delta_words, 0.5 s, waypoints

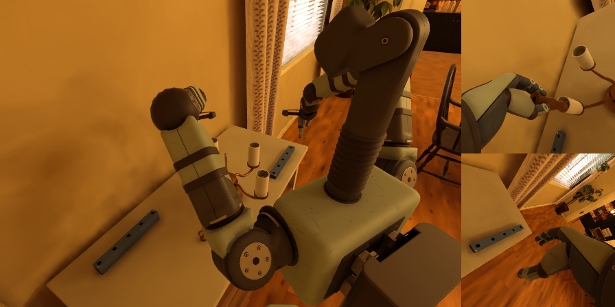R 290 550 892, 0 100 0, 28 0 96, 63, tips 12 1 105, 20 77 105, 5 77 105, -9 33 55. L -178 501 768, 0 100 -1, 48 -1 -87, 14, tips 12 -25 104, 20 -50 105, 5 -53 105, -8 -36 47. Base. Camera 1642, -1 60 80, 100 2 0

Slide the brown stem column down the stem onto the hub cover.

R right 1t500500500i500499500m500500500r500500500 L right 124 up 1 away 29 tipaway 0 close 14t501487496i499505498m500507497r500500500 B500500500
